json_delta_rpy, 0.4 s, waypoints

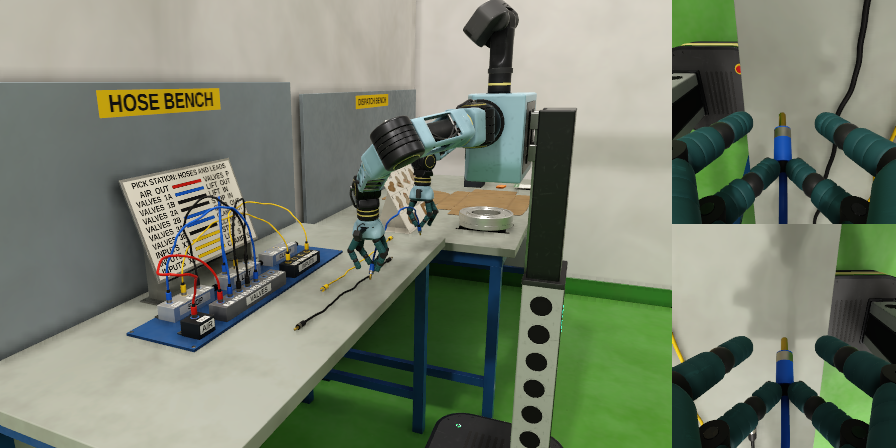R 330 -257 97, 1 9 -100, -100 0 -1, 40, tips 19 -28 131, 19 28 131, -19 10 132, -19 -9 132. L 331 239 99, 0 -10 -99, 100 -1 0, 40, tips 19 28 131, 19 -28 131, -19 -10 131, -19 9 131. Base. Camera -175 1532 574, 41 -88 -25, -91 -42 -2

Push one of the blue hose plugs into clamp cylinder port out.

{"right": {"position": {"x": 4.9, "y": 3.9, "z": -0.6}, "rotation": {"roll": -0.2, "pitch": 0.3, "yaw": 0.0}, "index": {"index_x": 0.0, "index_y": -0.6, "index_z": 0.0}, "middle": {"middle_x": 0.0, "middle_y": -16.9, "middle_z": -7.2}, "ring": {"ring_x": 0.0, "ring_y": 16.7, "ring_z": -7.9}}, "left": {"position": {"x": 4.9, "y": 3.9, "z": -2.8}, "rotation": {"roll": -0.3, "pitch": 0.3, "yaw": 0.0}, "thumb": {"thumb_x": 0.0, "thumb_y": 0.2, "thumb_z": 0.0}, "index": {"index_x": 0.0, "index_y": -0.2, "index_z": 0.0}, "middle": {"middle_x": 0.0, "middle_y": 16.8, "middle_z": -8.6}, "ring": {"ring_x": 0.0, "ring_y": -15.7, "ring_z": -7.8}}, "base": {"forward": 73.3, "left": 57.1, "turn_left": -0.1}}
